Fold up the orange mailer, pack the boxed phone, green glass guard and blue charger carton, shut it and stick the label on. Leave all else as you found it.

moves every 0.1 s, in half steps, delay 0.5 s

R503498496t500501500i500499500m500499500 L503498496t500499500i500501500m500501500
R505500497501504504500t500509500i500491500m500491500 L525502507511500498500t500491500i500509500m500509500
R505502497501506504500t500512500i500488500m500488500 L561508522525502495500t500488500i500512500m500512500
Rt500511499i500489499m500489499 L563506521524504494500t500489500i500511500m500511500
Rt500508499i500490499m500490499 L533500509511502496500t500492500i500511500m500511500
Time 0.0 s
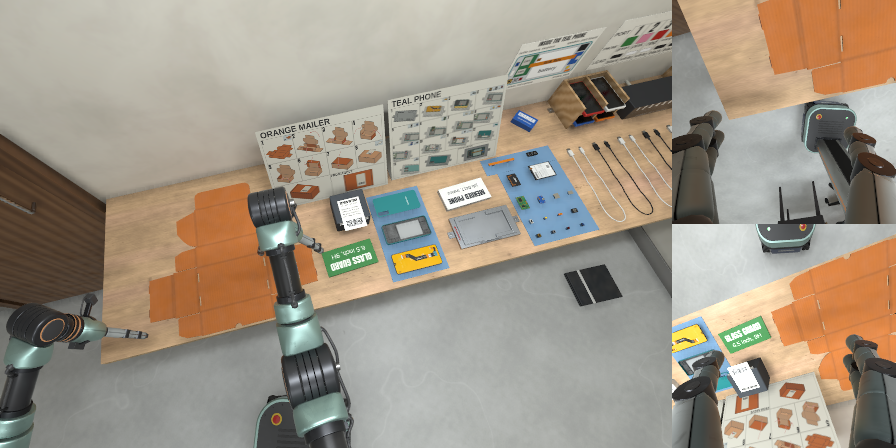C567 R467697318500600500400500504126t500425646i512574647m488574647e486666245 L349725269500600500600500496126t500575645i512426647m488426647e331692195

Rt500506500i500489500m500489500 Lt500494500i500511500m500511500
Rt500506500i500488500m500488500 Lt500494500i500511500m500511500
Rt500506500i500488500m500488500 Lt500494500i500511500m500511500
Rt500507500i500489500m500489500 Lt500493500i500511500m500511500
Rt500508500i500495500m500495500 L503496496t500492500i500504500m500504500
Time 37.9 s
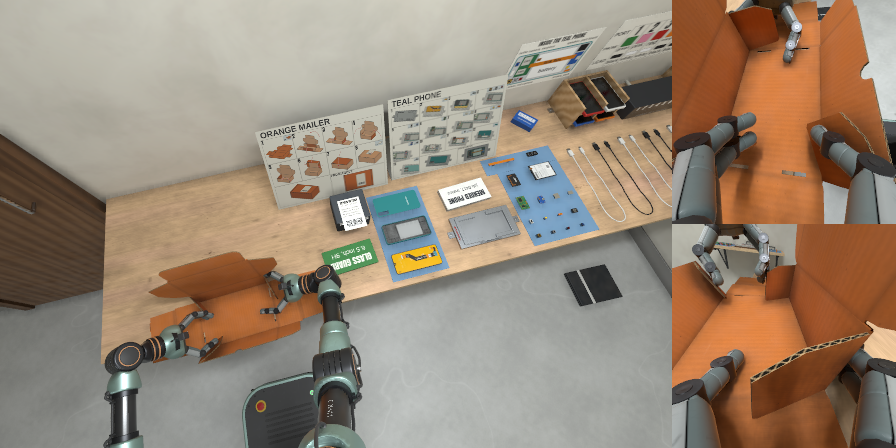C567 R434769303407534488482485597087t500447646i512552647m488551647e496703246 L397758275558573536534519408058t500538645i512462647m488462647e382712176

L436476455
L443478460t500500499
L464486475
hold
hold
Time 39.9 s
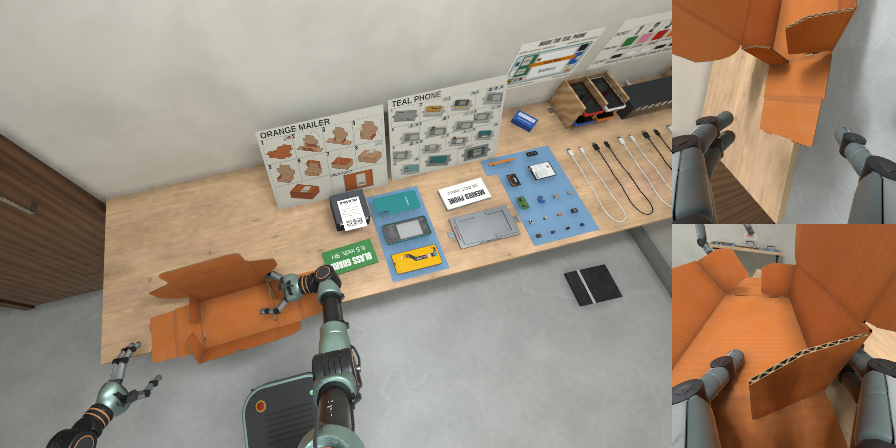C567 R434769303407534488482484597086t500448646i512552646m488551647e496703246 L356755250511564576532571437109t500564645i512438647m488438647e353688132

L485494544
L490486531
Rt500499500 L495472513
L497460505500498498500
L492468500501494486500
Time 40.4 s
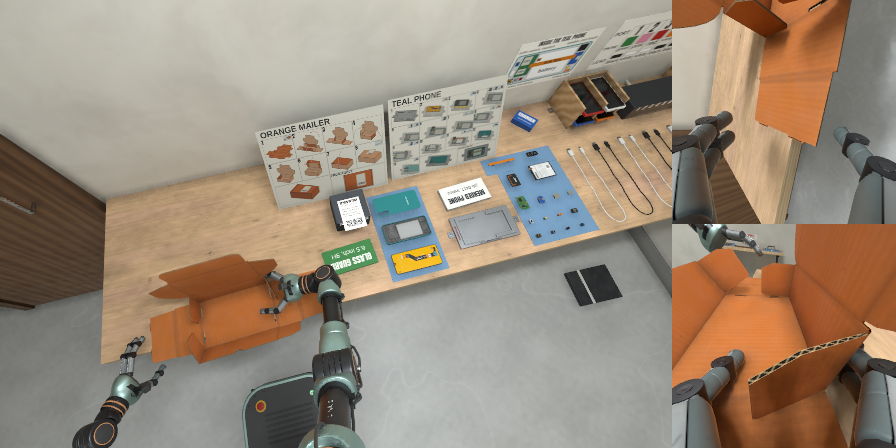C567 R434769303407534488481484597086t500448646i512551647m488551647e496703246 L352766259506560580530575441109t500564645i512437647m488438647e361699142

L486480499500490471500
Rt500499500i500496501 L484482499500488467500
L485480501498488467500
L491474502498488467500t500499501
L495468505498488467500
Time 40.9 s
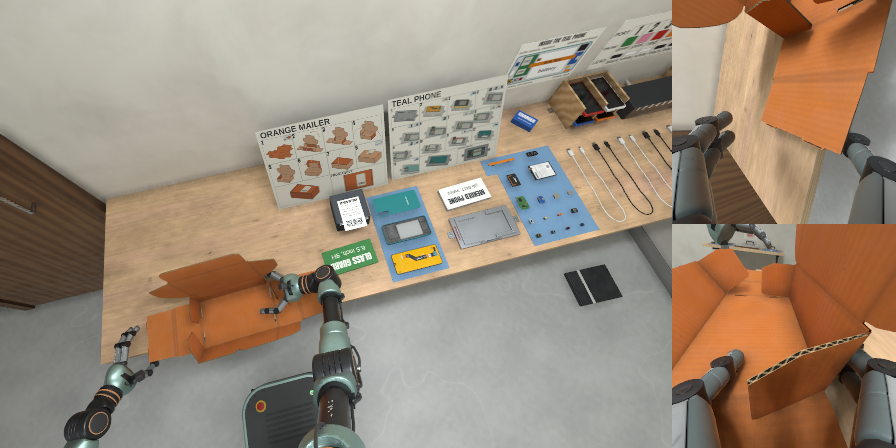C567 R434769303407534488482484597086t500448646i512551646m488551647e496703246 L350759263507560579534573441110t500564645i512437647m488438647e356698143

Ri500496500 L498468508498488467500t500498501
L502470511498488467500
Rt500499500 L506474511496488467500t500497501
L510476512496486467500
L514478511494486466500t500498500
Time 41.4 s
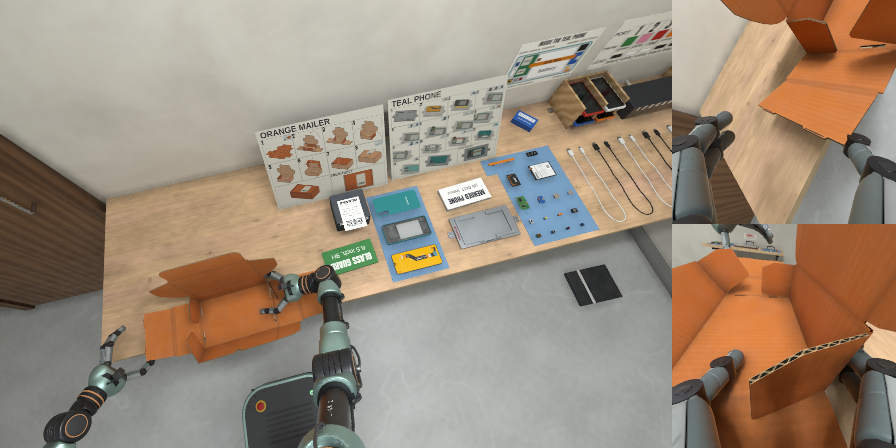C567 R433769303407534488482484597087t500447646i512552647m488551647e496703246 L347753263516558580562557446111t500566645i512437647m488438647e344692143

L518480512494488466500
L522486513492488468500
L524490513490488469500
L526492511488488469500
L528496512488486469500t500501500
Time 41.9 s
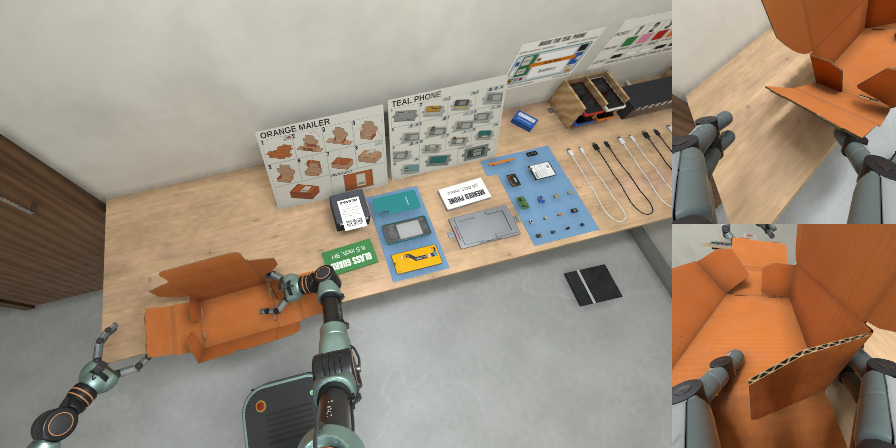C567 R433769303407534488482484597087t500447645i512551647m488551647e496703246 L349746266524554580583532453108t500563646i512437647m488438647e339689144

L530498512488486469500
L533502511488488469500t500502500
L533504509485488471500t500502500
L533506509483484472500t500502499
L534508503478480475500
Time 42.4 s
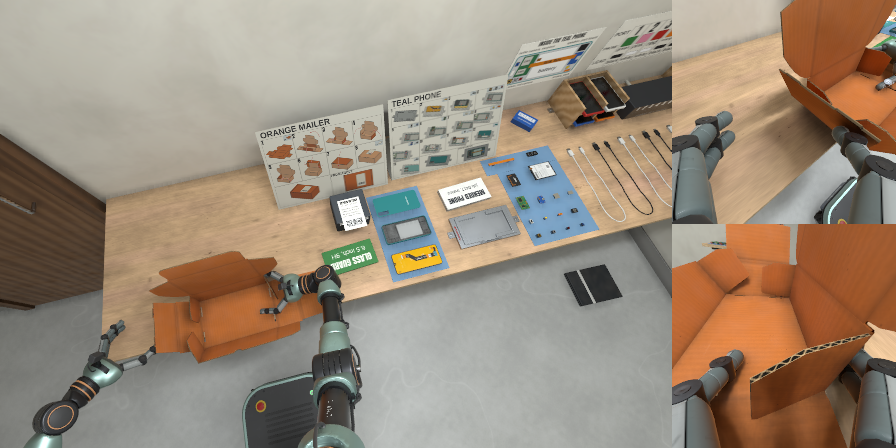C567 R433769303407534488482484597087t500447645i512552647m488551647e496703246 L355743269531554578593501463107t500562646i512437647m488438647e342693146

L534510494473476480500
L532510492470474486500
L532510492468472486500
Ri500495500 L532508492470472486500
Rt500500501 L533508490470474486500
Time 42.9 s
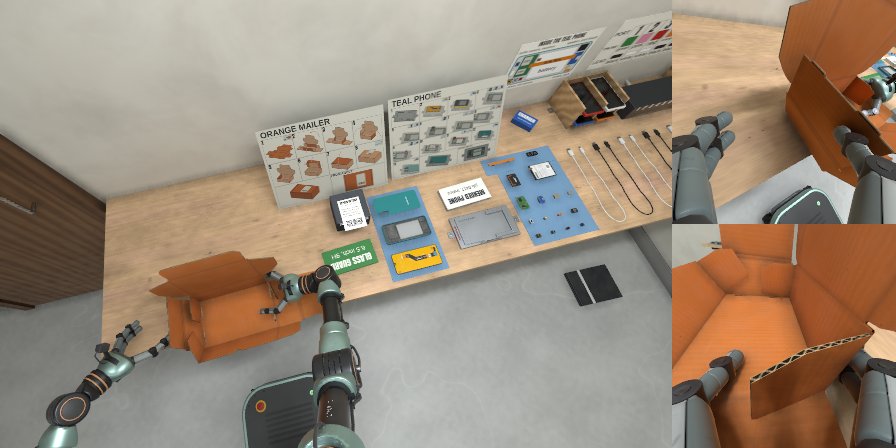C567 R433769303407534488482484597087t500447645i512552647m488551647e496703246 L364745271535557575593470479109t500564645i512437647m488438647e352700149

L534506491468474486500
L536506491468472486500
L536506491469472484500t500502500
L533506490469474480500
L529506487469474473500t500504500
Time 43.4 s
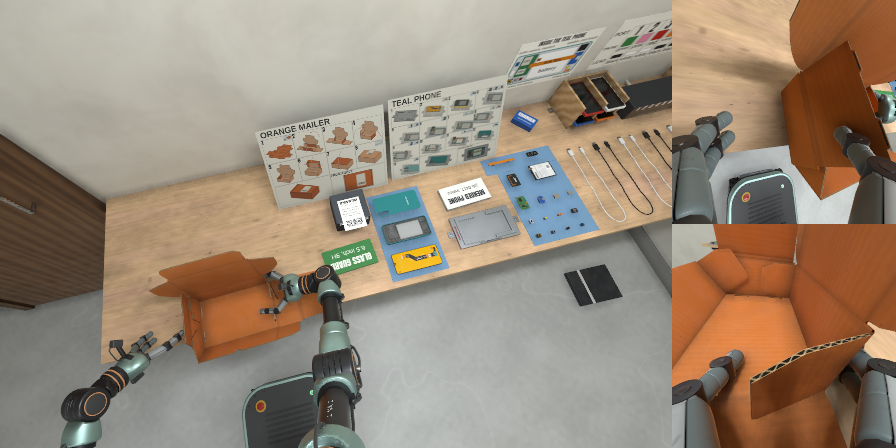C567 R433769303407534488482484597087t500447645i512552647m488551647e496703246 L372747269526571566590457510109t500564645i512437647m488438647e366705151

L527508485469474471500
L527508485469474469500
L527506485470474468500
Rt500499500 L525504487470474468500
L527504487472474468500
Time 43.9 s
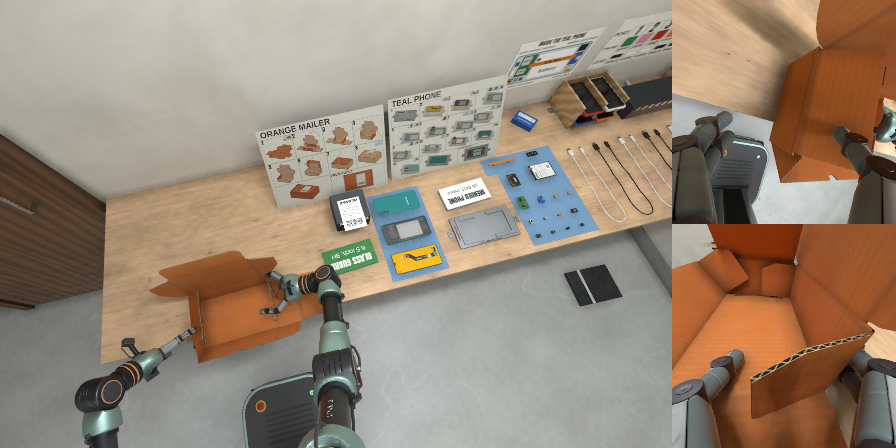C567 R434769303407534488482484597087t500447646i512552647m488551647e496703246 L382749264526584547572450549108t500563646i512437647m488438647e385709160

L531504486475472471500
L536506485481468472500
Ri500495500 L534506494489466475500
L527504509494468480500t500498500
L518504522496476487500
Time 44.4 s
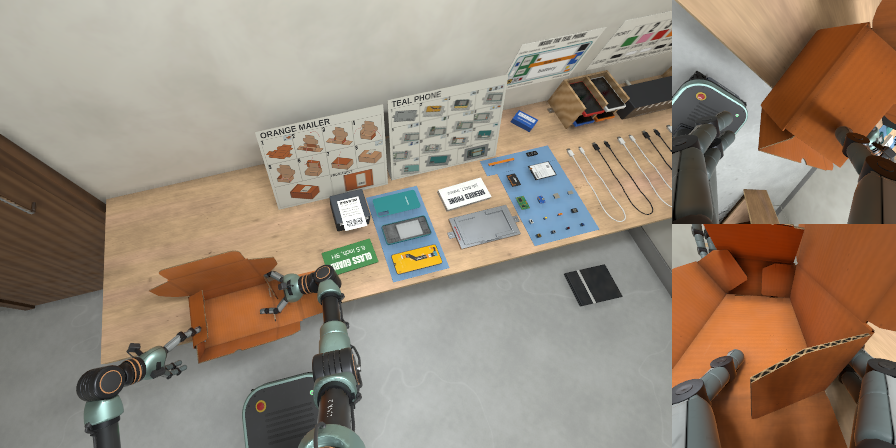C567 R433769303407534488482484597087t500447646i512552646m488551647e496703246 L389751260542585532540451578111t500565646i512437647m488438647e383710165

L509504528496484491500
L500504533495492495500t500499500
Ri500494500 L493502533494498499500
L493502533494500501500
Ri500494501 L493502533494500501500
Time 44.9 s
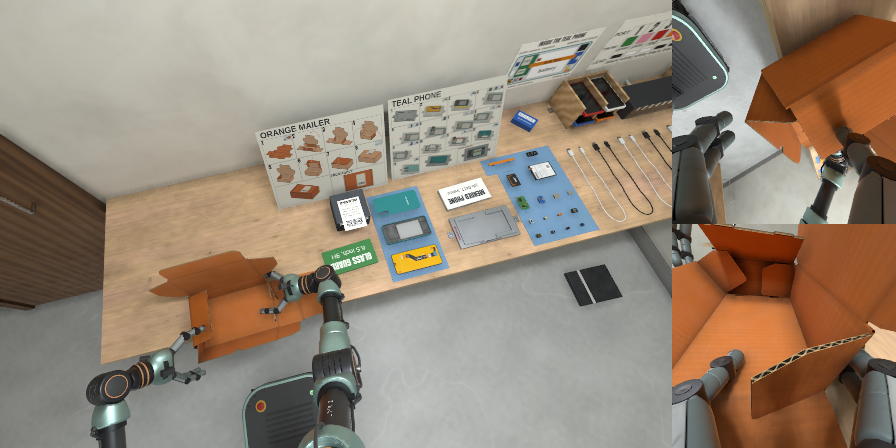C567 R433769303407534488482484597087t500448646i512552646m488551647e496703246 L397752260549579537505455589110t500565645i512437647m488438647e388709162

L494504529492500500500
L495506527490500500500i500502500
L496508520484502501500
L500512512482502500500
L500508508487502502500i500504501
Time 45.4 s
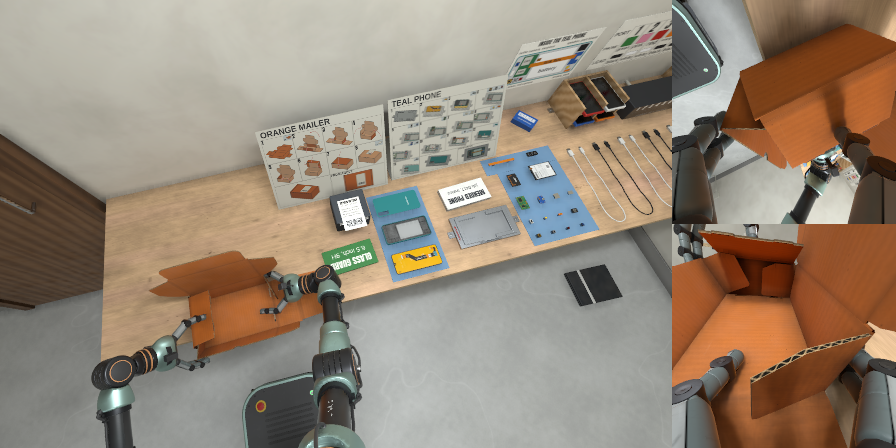C567 R433769303407534488482484597087t500447645i512552646m488551647e496703246 L396752269550579536500459591110t500564645i512436647m488438647e387711172

Ri500494500
Ri500494500 L498502500498500500500
Li500504501
Li500504501
L498502500500502500500t500495501i500503501m500503500
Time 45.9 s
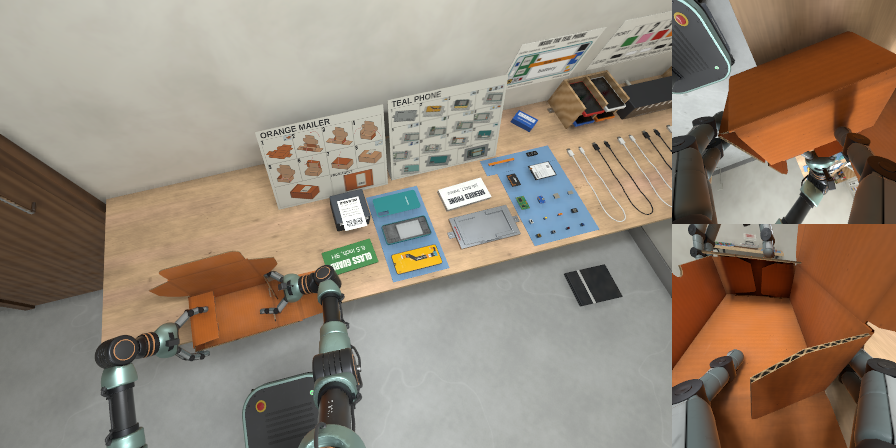C567 R433769303407534488482484597087t500447645i512552647m488551647e496703246 L396754273550583525501470595110t500564645i512435646m488438647e386712182

L493502495502514490500t500488500i500501500m500511499
L488502489504526480500
L486502487505528487500t500490500m500511500
L489500486505524497500t500493500m500499500
L492500488505522503500t500494500
L494500491505520505500t500493500
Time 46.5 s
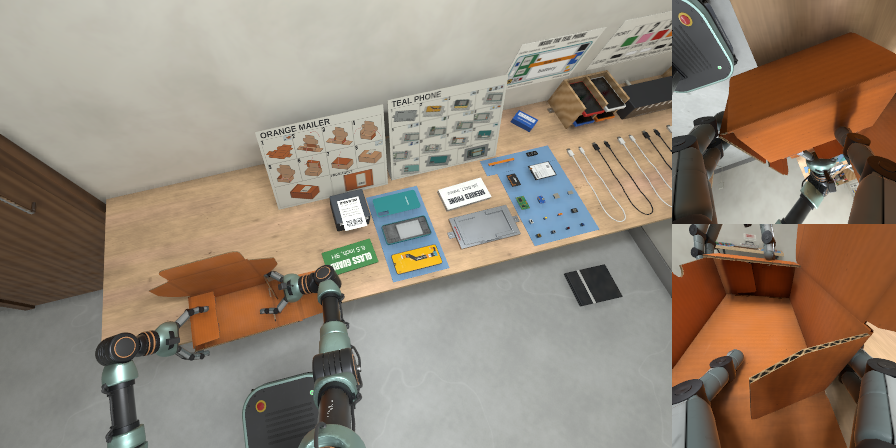C567 R433769303407534488482484597087t500447645i512551647m488551647e496703246 L396754273551582524502471596108t500563645i512436646m488440647e383712182

Ri500495500 L497502495503518505500t500493500
Rt500501500 L500502498503518505500t500492500
L504502501505518503500
L504500501505516503500t500494500
L504500499504512503500t500496501
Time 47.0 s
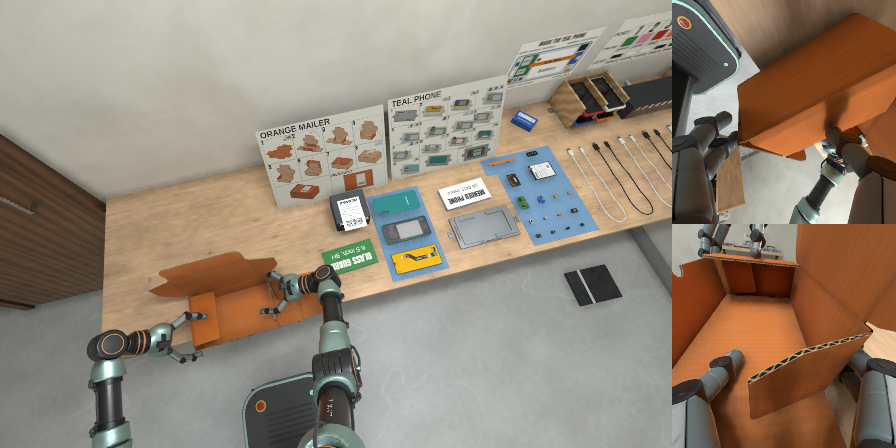C567 R433769303407534488482484597087t500447645i512551647m488551647e496703246 L393754270561578515522465591094t500553645i512437646m488446646e375712184

L504502499504508503500t500496501
L502504498502506502500
L501504496500504502500t500497500
Rt500500501i500495501 L499504496498502502500t500500501i500508501m500507500
L497504493495502503500t500490499i500515502m500515500
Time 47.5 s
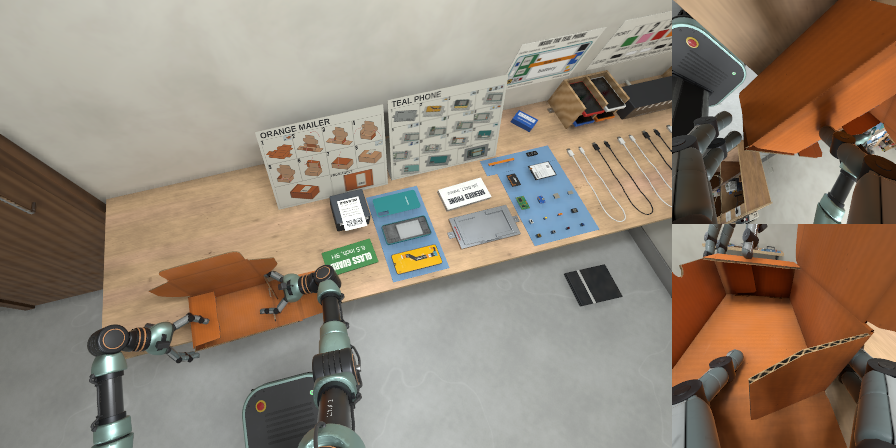C567 R433769303407534488482484597087t500447645i512551646m488551647e496703246 L393755270560579510537462585088t500546645i512437646m488445646e376712187

L497504495491500504500t500481498i500521502m500521500
Ri500495500 L498506498489500506500t500479497i500518501m500517500
L498506498487500506500t500483497i500514499m500514499
L500506500487500506500t500480494i500519496m500521496
L500506500489500506500t500480494i500519495m500521495
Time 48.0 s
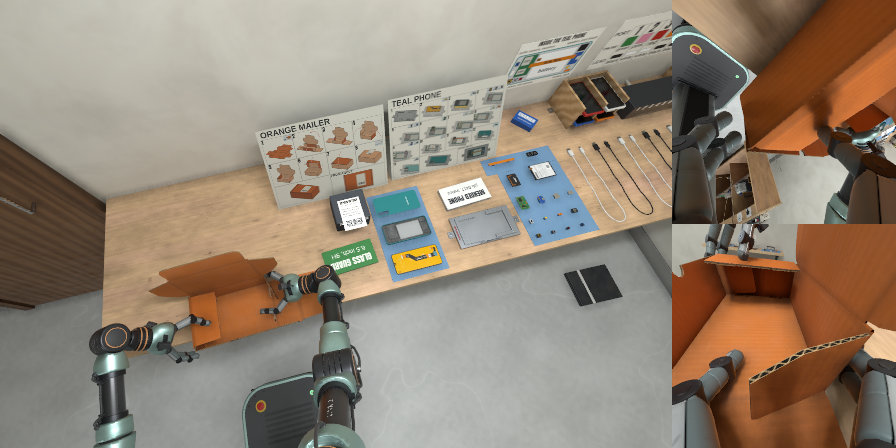C567 R433769303407534488482484597087t500447645i512552647m488551647e496703246 L393755269559580508541462583084t500546646i512441647m488449646e377712187

L500506500491500506500t500483495i500520496m500519496
L498506500491500506500t500486496i500519496m500518496
L498506500491500504500t500488497i500518497
L498506500493500503500t500488497i500517497m500513498
L498506500t500488497i500516497m500512498
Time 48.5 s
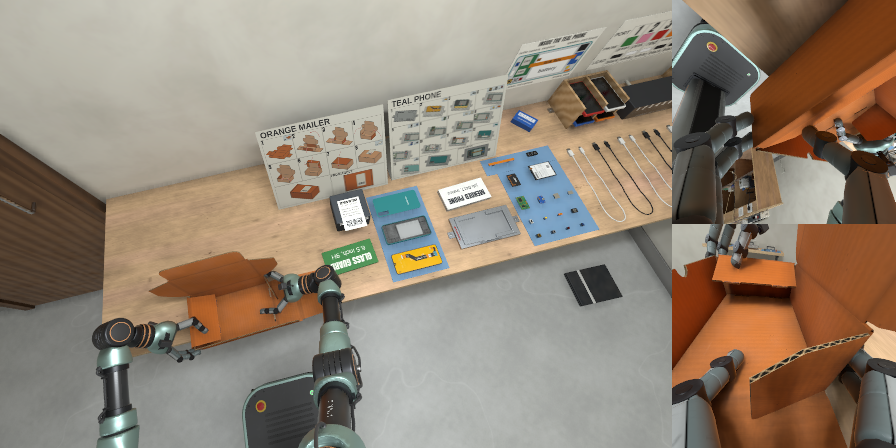C567 R433769303407534488482484597087t500447646i512552647m488551647e496703246 L393757267555583499543473586038t500522642i512464647m488471645e379711192

L498506500500498500500t500488496i500516496m500512497
L498506500500498500500t500488495i500516496m500512497
L498506500t500489496
L498504502t500492498i500512498m500508499
Rt500499500 L498504502t500494498i500509498m500505499
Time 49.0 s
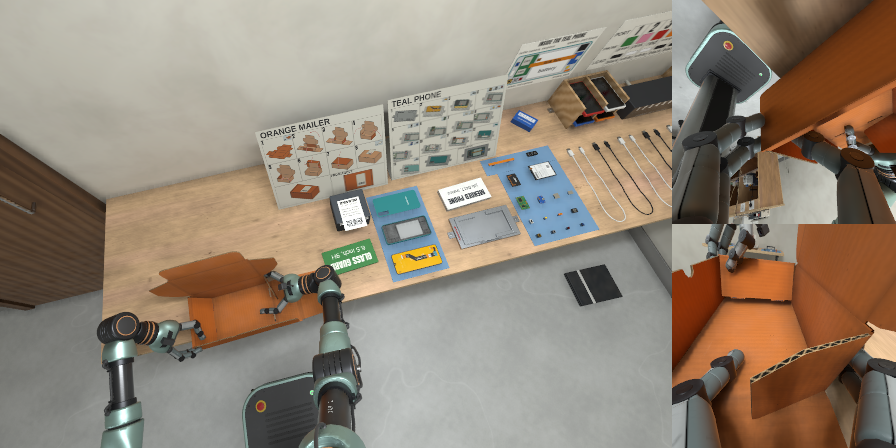C567 R434769303407534488482484597087t500448646i512552647m488551647e496703246 L392758266552585492544482588017t500512641i512474645m488482644e380711194

Lt500496499i500505499m500502500
Ri500494500 Lt500499500i500503500m500499500
Lt500502501i500501501m500498501
Lt500503501i500499501m500497501
Lt500503501i500499501
Lt500503501i500498501m500498501
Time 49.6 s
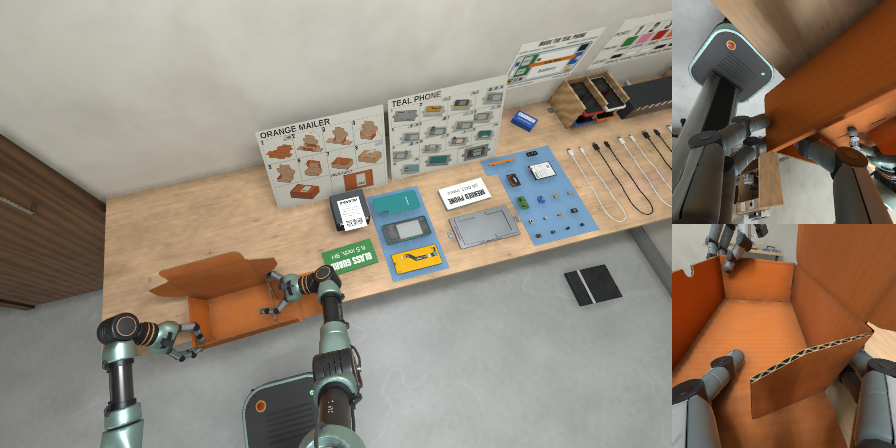C567 R433769303407534488482484597087t500448646i512552647m488551647e496703246 L392759265552585491544482588012t500511642i512477645m488486645e380711193

Li500498500m500499500
hold
Lt500499500i500499500m500501500
Lt500496498i500501500m500503499
Lt500495498i500502500
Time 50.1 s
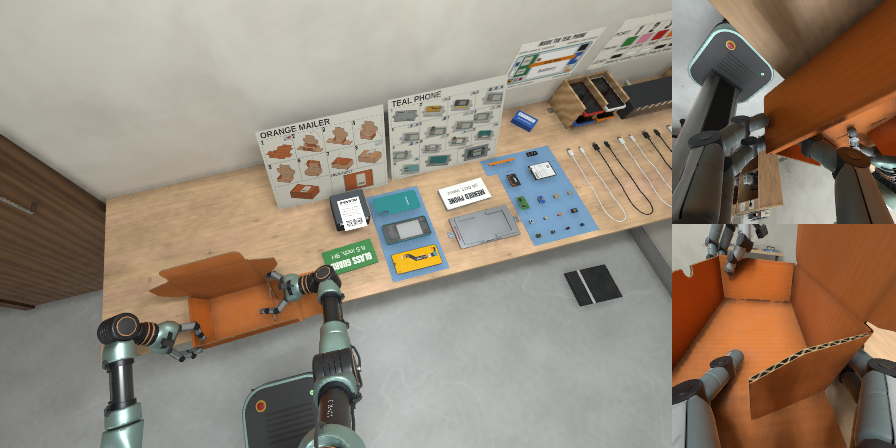C567 R433769303407534488482484597087t500447645i512551646m488551647e496703246 L392759265552585492544482588019t500515644i512475646m488483646e380711193

L496502499500502500500t500498500i500501500m500501500
L492504498502506500500t500501500i500499500m500499500
Ri500495501 L490504498504508499500t500503500i500498500m500497500
L490506500504508499500t500504500i500496500m500496500
L489506504506514499500t500504500i500495500m500495500
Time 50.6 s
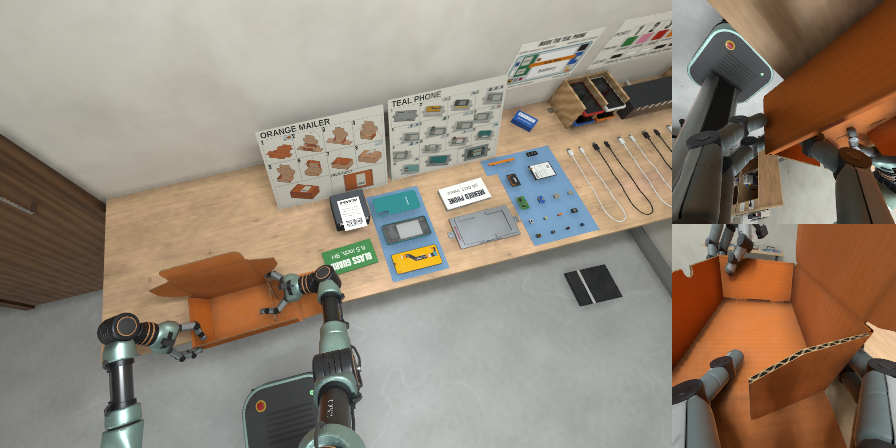C567 R433769303407534488482484597087t500447645i512551646m488551647e496703246 L392759266552585492544482588020t500516644i512474646m488483646e380711193

L488504508512522500500t500507500m500494500
Ri500495500 L489502512516528503500t500507500i500499500m500495500
L489502514515528505500t500506500i500503500m500496500
L490502518521526506500t500504500i500501500
L489502524529526510500t500495500i500502500m500502500
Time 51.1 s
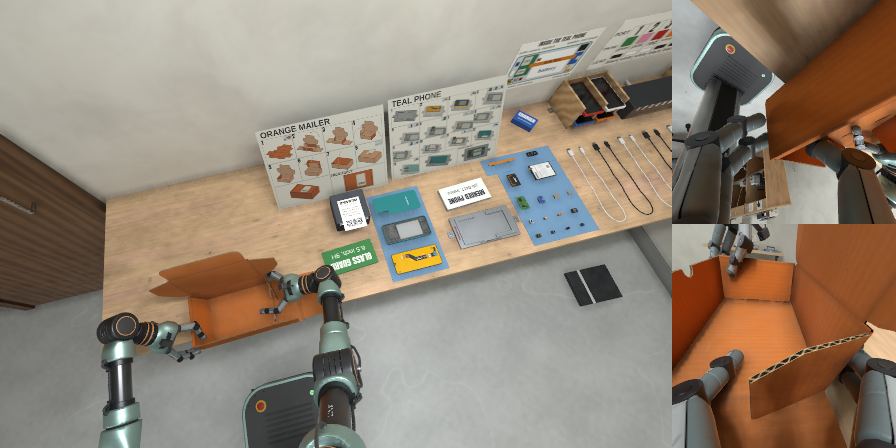C567 R433769303407534488482484597087t500447645i512551647m488551647e496703246 L390760265552585490551479583029t500522645i512471646m488479646e378711194

L489502526534524513500t500487498i500506499m500508499
L488504530538522516500t500480494i500511497m500513497
Ri500496500 L488504532541518518500t500499500i500500501m500497501
L488502528543514519500t500505501i500497501
L489502524545510519500t500508502
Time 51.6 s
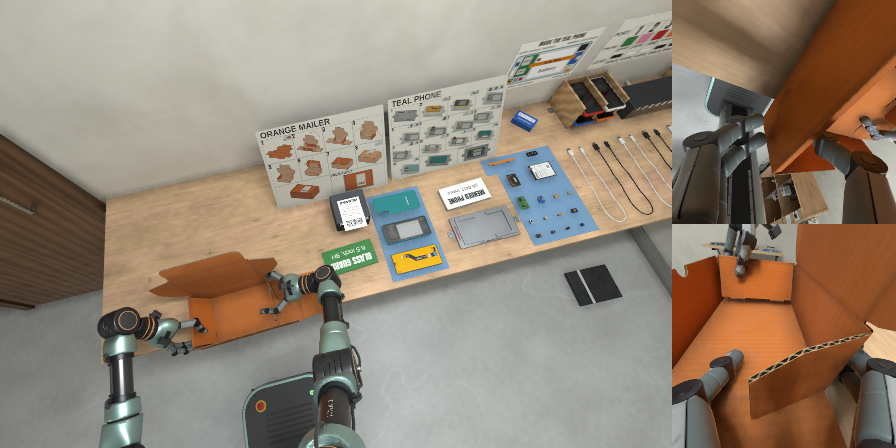C567 R433769303407534488482484597087t500447645i512551647m488551647e496703246 L388761270545589494571468562041t500531645i512471646m488474646e380711196

L492502521545510519500
L492502519543510519500
L492502519543508519500
L494502519546508517500t500497500
L494502521546508517500
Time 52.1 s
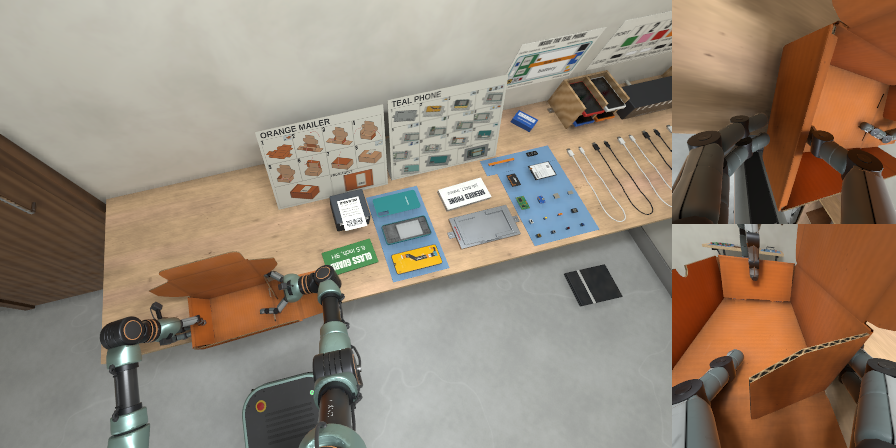C567 R433769303407534488482484597087t500447645i512551647m488551647e496703246 L385762279531592524586462535038t500529646i512474646m488475647e386711188

L492502521544508517500t500495499
L494502521544508517500
L493502513532506514500t500495499
L495500503513502507500t500495499
L498500502t500494499
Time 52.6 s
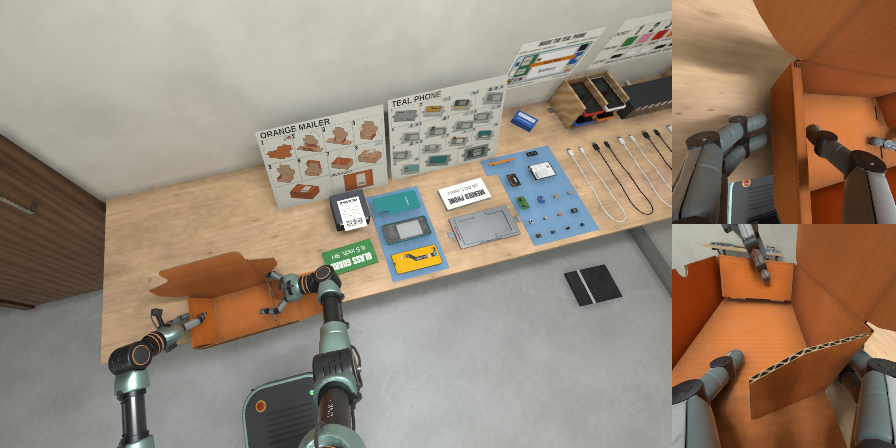C567 R433769303407534488482484597087t500447645i512552647m488551647e496703246 L383762284521581555593466514041t500531646i512473646m488474647e390711177

hold
Lt500494499
hold
hold
Lm500501500
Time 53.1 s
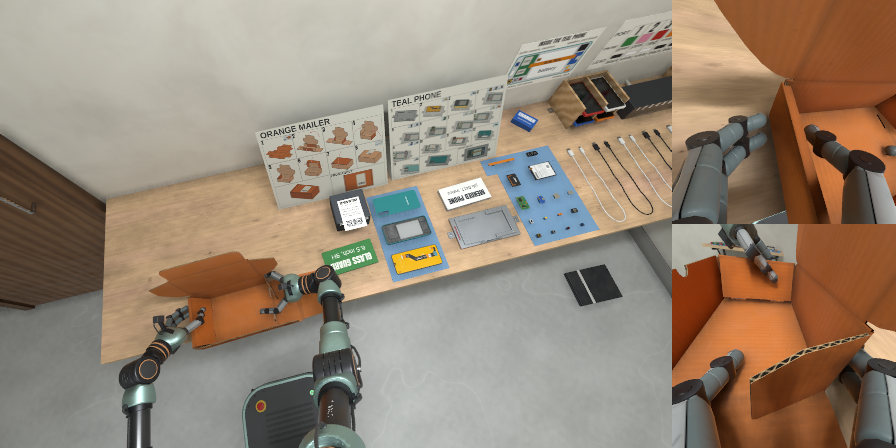C567 R433769303407534488482484597087t500447645i512552647m488551647e496703246 L382762288516566573597475501039t500529646i512473646m488474647e392710170

Lt500498500i500504501m500506500
L498500502500498500500t500499500
Li500505500m500506500
L498500500498498502500i500506500m500506500
Li500506500m500506500
L498498500500498502500i500506500m500506500
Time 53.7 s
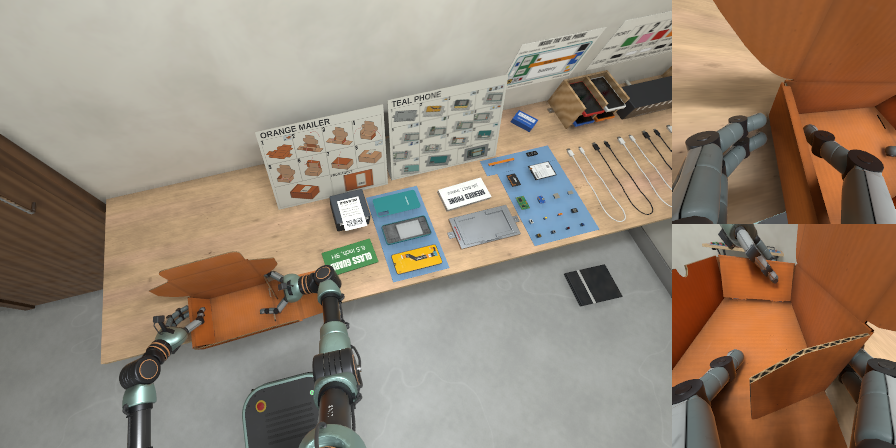C567 R433769303407534488482484597087t500447645i512552647m488551647e496703246 L382762288516566573597475501037t500528646i512473646m488474647e392710170

Ri500495500 Li500506500m500506500
Li500506500m500506500
L498504502t500498499i500506499m500506499
L498508502500498502500i500506499m500506499
L498512500i500506500m500501500
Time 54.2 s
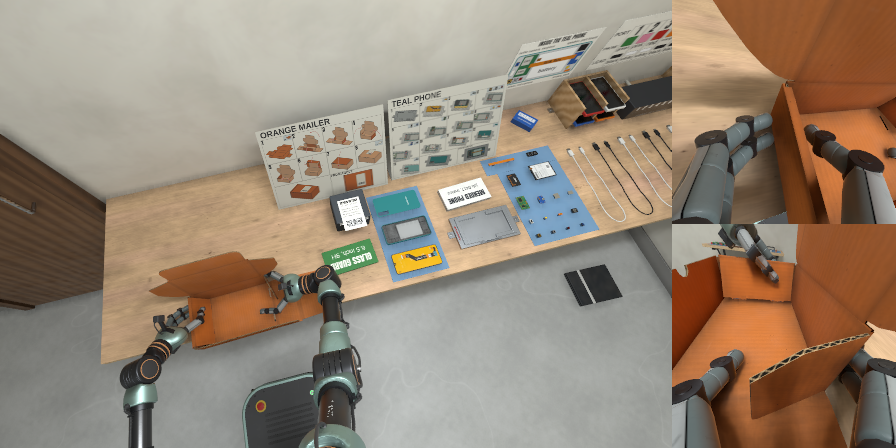C567 R433769303407534488482484597087t500447645i512552647m488551647e496703246 L382762289514567573597476503030t500530646i512481647m488484647e393710170

L498512500t500499500
L498514500i500500499m500501500
L500514498t500490497i500505497m500507497
L500514498498498500500t500480494i500511494m500513494
L498512498t500475491i500515493m500516492
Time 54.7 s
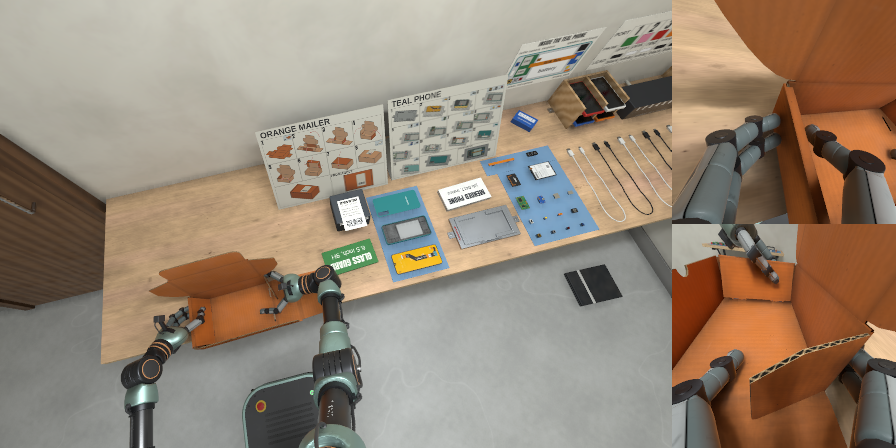C567 R433769303407534488482484597087t500447645i512552646m488551647e496703246 L382762289513567574597478503023t500530646i512489646m488491647e394710170

Lt500477492
Ri500495501
L498506498498502498500
L498500498501502496500
L498496498501500494500
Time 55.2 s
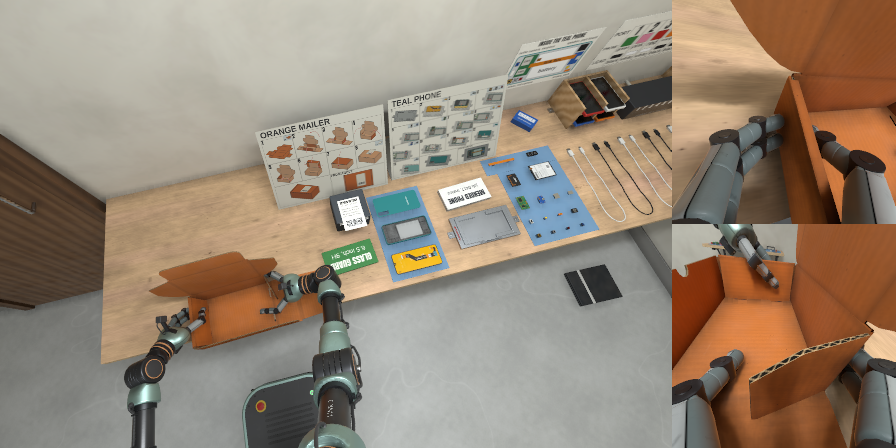C567 R433769303407534488482484597087t500447645i512552646m488551647e496703246 L381765289512567574597478505018t500528645i512493645m488493645e393710170

Ri500495500 L498492498502500492500
L498488498502500492500
L498486500504500493500
L498488500
Ri500496500 Li500511495
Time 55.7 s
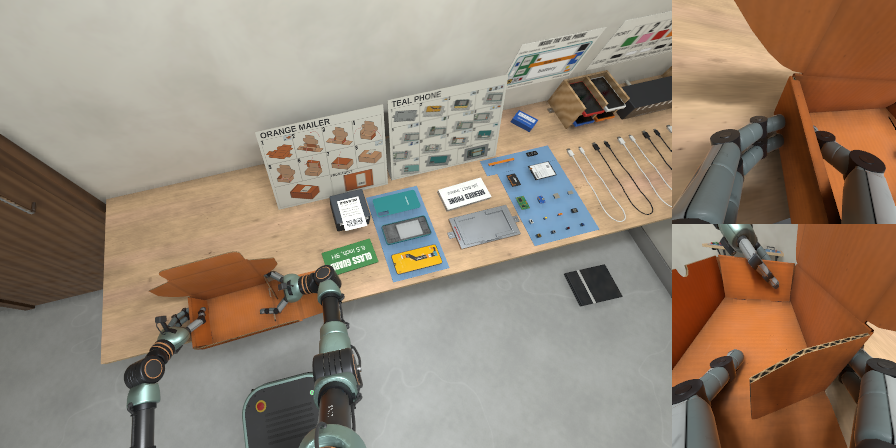C567 R433769303407534488482484597087t500447645i512551647m488551647e496703246 L381765289513566574597476504017t500528645i512494645m488494645e392710170

hold
Rt500501500
hold
hold
Ri500496500
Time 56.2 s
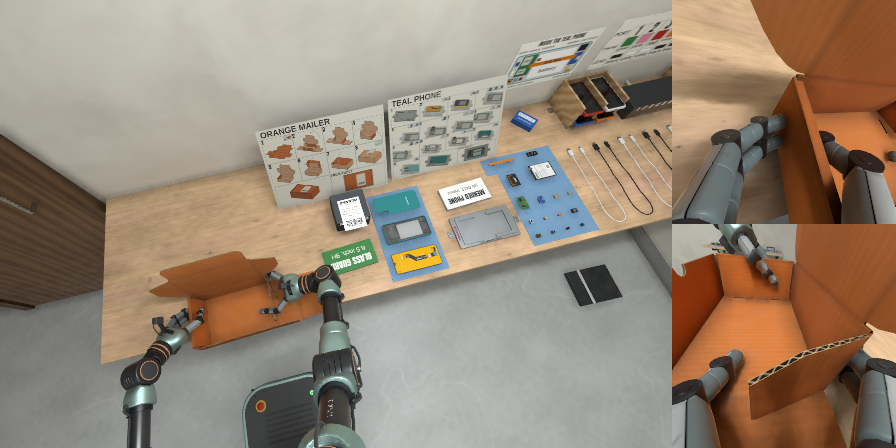C567 R433769303407534488482485597087t500447645i512551647m488551647e496703246 L381763288516565575596471504016t500527645i512495645m488493645e391710169

hold
Rt500501501 L498500500500500500500
L498508500499500506500
Ri500496500 L500512500498500508500
L500512498497500505500
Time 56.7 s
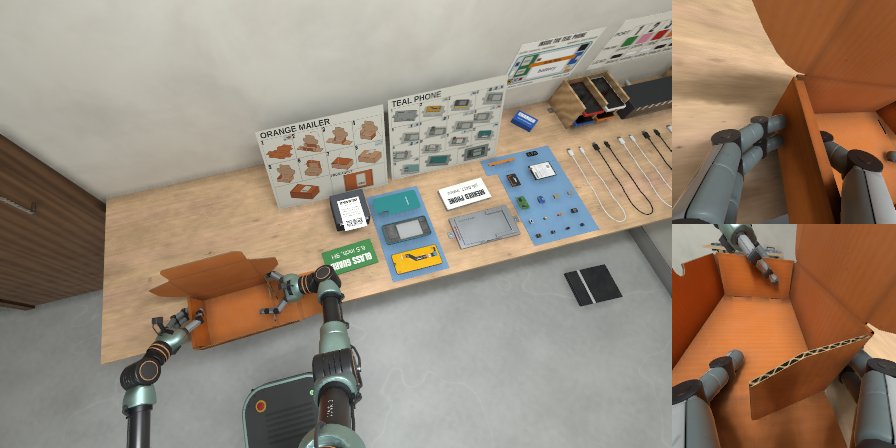C567 R433769303407534488482485597087t500447645i512551647m488551647e496703246 L381763288516565575596471504015t500526645i512494645m488493645e391710169

L499508496498500502500t500483494i500511495m500514494
L499504496499500494500t500481493i500512494m500515493
L498500498503500486500
L498494498503500484500
L498490498503500484500
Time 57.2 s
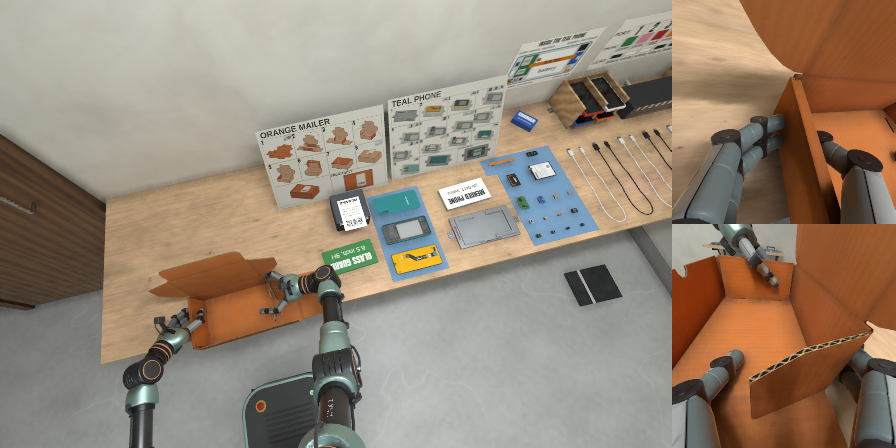C567 R433769303407534488482484597087t500448646i512552646m488551647e496703246 L381765289513565574597475505014t500525644i512494645m488494645e393710170

L498484498505500485500
Ri500496501 L498484500504500489500
L500486500503500496500i500509496m500517492
L500488500500502502500
L500490500498502508500
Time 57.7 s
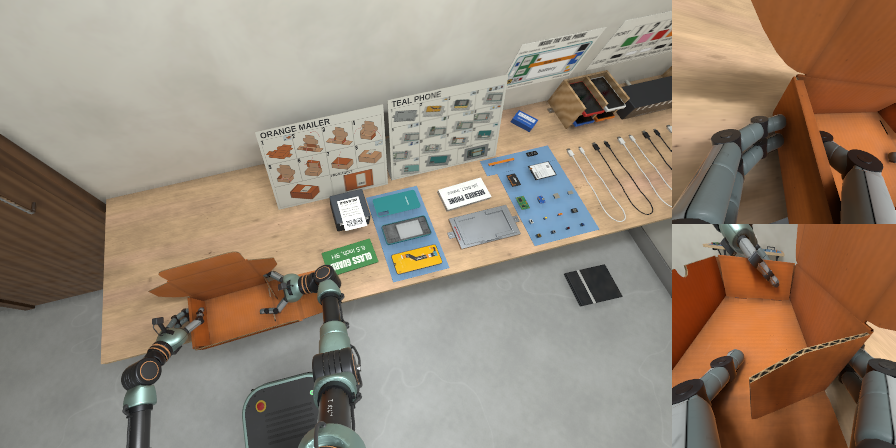C567 R433769303407534488482485597087t500447646i512552646m488551647e496703246 L381764288518563575594468505014t500525644i512495645m488493646e389710169

L500490500498500510500
Ri500496500 L500490500498500512500t500481493i500511496m500519491
L500490500498500510500
hold
Lt500481493i500513494m500519491
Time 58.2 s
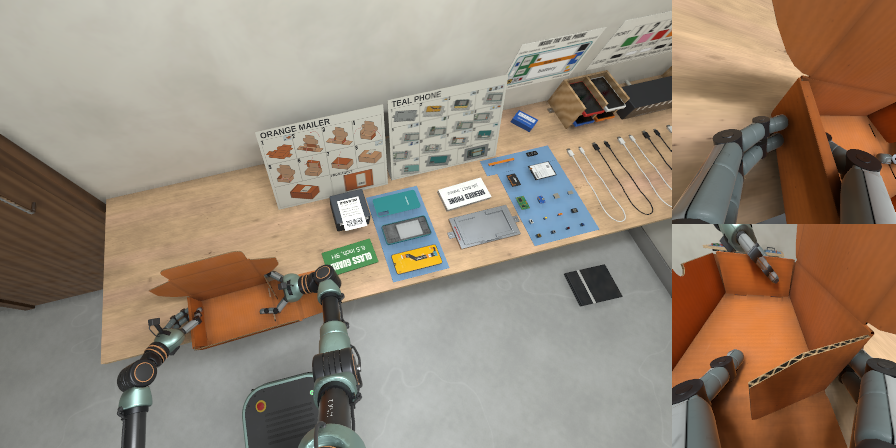C567 R433769303407534488482485597087t500447646i512551647m488551647e496703246 L381763288519563575594466505012t500524644i512496644m488493646e389710169

hold
L500494498t500482493i500514494m500519491
hold
hold
Rt500500499i500497500 L502504498500502500500m500519489
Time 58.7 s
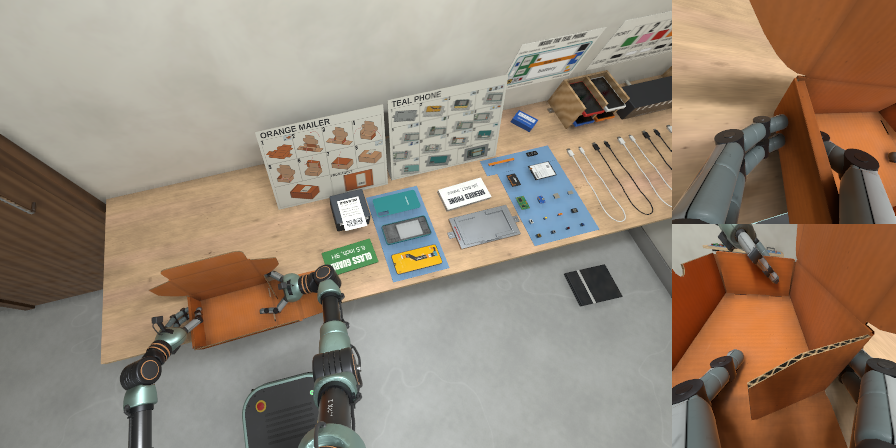C567 R433769303407534488482485597087t500447646i512551647m488551647e496703246 L381762288513566574596474506007t500520644i512497645m488496646e393710169

L502514498500502502500
L503520496497500504500
Rt500500501 L503522496497500504500
Ri500496500 L503524495497502504500
L503532495
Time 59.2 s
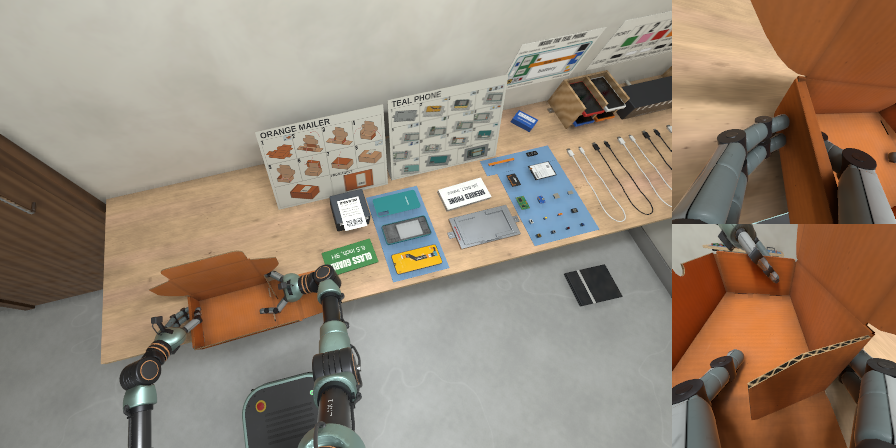C567 R433769303407534488482485597087t500447646i512551647m488551647e496703246 L381762288513566574596474506006t500520644i512498646m488496646e393710169

L503538495496502501500t500482492m500517491
Rt500498501 L505540493494502501500t500481492i500513493m500514493
Ri500494501 L505544493
Rt500496500 L505548493
hold
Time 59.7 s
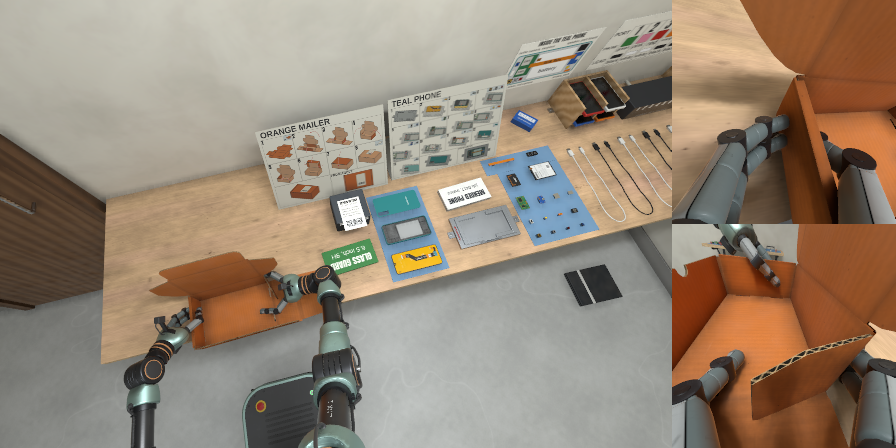C567 R433769303407534488482484597086t500449645i512553646m488551647e496703246 L380765289511565575597478505005t500520644i512499645m488498645e393710170

Rt500495500i500493500
Rt500495500
Rt500494500 L508546491
hold
hold
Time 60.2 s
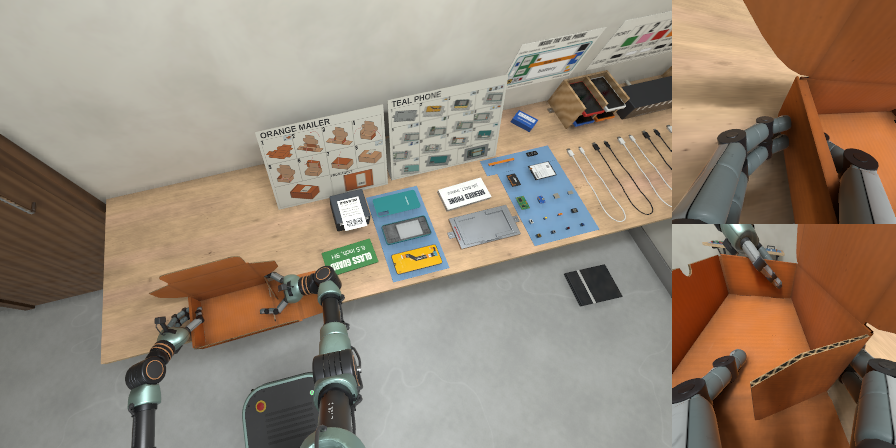C567 R434769302407534488482484597085t500450646i512553647m488552647e496703246 L380765289510565576597478506004t500521644i512500643m488500644e393710171

Rt500494499
Rt500493499i500494500 Lt500484494i500509496m500510496
L507536493t500494498i500504499m500504499
Ri500494500 L507528493t500501500i500499500m500499500
Rt500493500 L509518494t500502500i500498500m500498500
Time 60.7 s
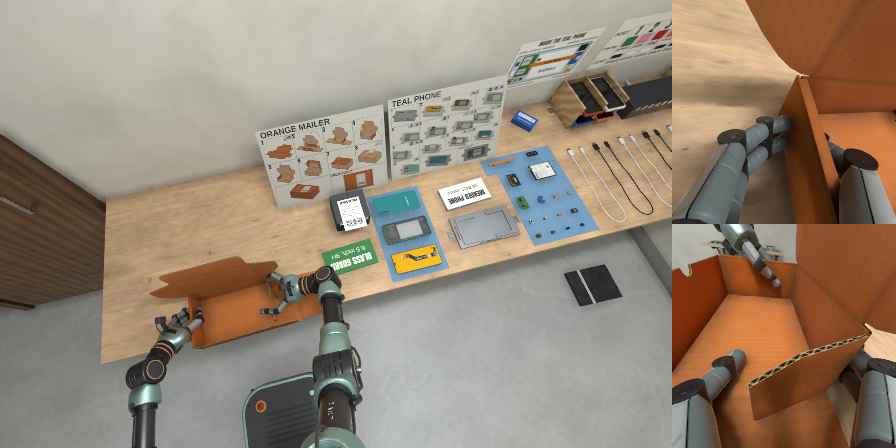C567 R434769303407534489482483597085t500449646i512552647m488552647e496703246 L380766289510565575597478507004t500521644i512500643m488500644e393710171

L509506494t500503500i500497500m500497500
Ri500496500 L507496495t500504500i500497500m500497500
Ri500497500 L505490495t500510501i500482501m500482501
Rt500496500i500498500 L503484495t500507501i500478501m500479501
Ri500499500 L501484494t500502501
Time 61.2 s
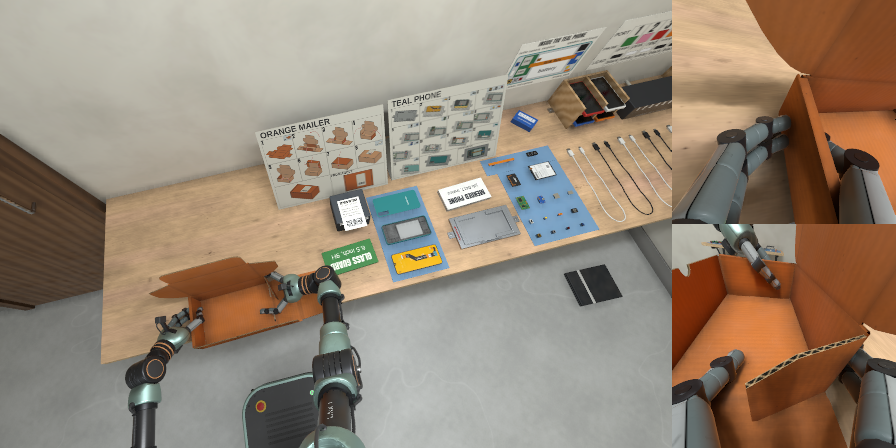C567 R433769303407534489482484597086t500447645i512550646m488552647e496703246 L380766289510566574597478506008t500523644i512498644m488498644e393710171

L500482498t500497500i500492501m500493501
Ri500499501 L500478498t500495500i500499501
Ri500500501 L501452494502500492500t500495500
Rt500496500 L502426490505502485500
L508430489508516491500
